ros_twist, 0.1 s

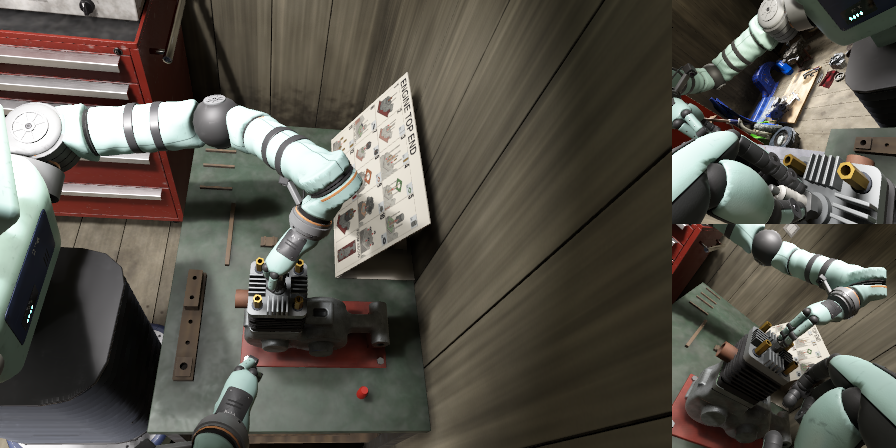R 476 -185 1081, 7 20 -98, 36 91 21, 14, tips 14 20 91, 14 58 92, 6 36 62. L 519 1 1070, -1 -1 -100, 56 83 -1, 2, tips 11 -31 105, 20 -46 106, 5 -46 105. Base. Camera 512 -331 1797, 12 51 -85, 99 -2 13

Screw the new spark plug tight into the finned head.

right_twist: {linear: {x: 0.000, y: 0.000, z: 0.000}, angular: {x: 0.00, y: 0.00, z: 0.00}}
right_gripper: {position: 0.014}
right_thumb: {thumb_x: 0.000, thumb_y: 0.000, thumb_z: 0.000}
right_index: {index_x: 0.000, index_y: 0.000, index_z: 0.000}
right_middle: {middle_x: 0.000, middle_y: 0.000, middle_z: 0.000}
left_twist: {linear: {x: 0.002, y: -0.005, z: -0.006}, angular: {x: 0.00, y: 0.00, z: 1.35}}
left_gripper: {position: 0.000}
left_thumb: {thumb_x: 0.000, thumb_y: 0.070, thumb_z: 0.024}
left_index: {index_x: 0.013, index_y: -0.053, index_z: 0.019}
left_middle: {middle_x: 0.000, middle_y: -0.022, middle_z: 0.013}
cmd_vel: {linear: {x: 0.000, y: 0.000}, angular: {z: 0.00}}
